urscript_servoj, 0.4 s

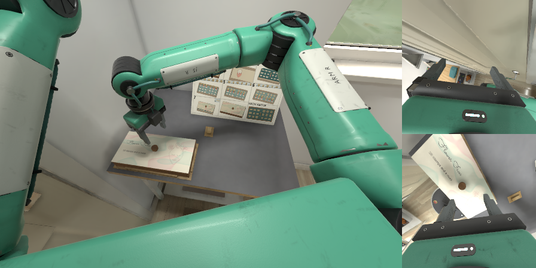R joints 103 9 -96 105 -81 84 -131, 461 73 150, 4 -2 -100, 71 -70 4, 69. L joints 119 -16 4 78 -140 -113 -73, 237 297 767, -39 76 -53, 68 -15 -72, 110. Torso joints 533. Base. Head -12 52. Camera 128 -15 537, 60 -13 -79, -21 -98 0
servoj([1.7970, 0.1548, -1.6740, 1.8290, -1.4101, 1.4702, -2.2798]) # right
rq_move(94) # right
servoj([2.0762, -0.2767, 0.0655, 1.3611, -2.4510, -1.9749, -1.2769]) # left
rq_move(0) # left
set_torso([0.533])
set_base([0.000, 0.000, 0.0000])
set_head([-0.2148, 0.9077])

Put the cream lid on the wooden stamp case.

servoj([1.8528, 0.2935, -1.6397, 1.9202, -1.3491, 1.5135, -2.3246]) # right
rq_move(72) # right
servoj([2.0753, -0.2762, 0.0660, 1.3615, -2.4502, -1.9751, -1.2763]) # left
set_base([0.000, 0.000, 0.0006])
